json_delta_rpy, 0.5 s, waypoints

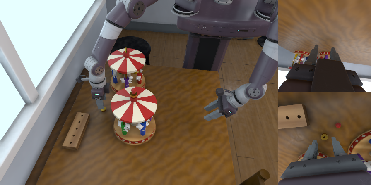R 430 -535 61, 0 0 -100, -100 -8 0, 47. L 446 -48 86, -4 -58 -81, 100 -7 0, 42. Base. Camera 1054 -267 829, -68 -10 -73, -14 99 0

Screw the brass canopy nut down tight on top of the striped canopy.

{"right": {"position": {"x": 0.6, "y": -1.2, "z": -45.6}, "rotation": {"roll": 0.0, "pitch": -0.1, "yaw": 0.0}}, "left": {"position": {"x": 0.1, "y": -0.2, "z": 0.0}}, "base": {"forward": 0.1, "left": 0.0, "turn_left": 0.0}}
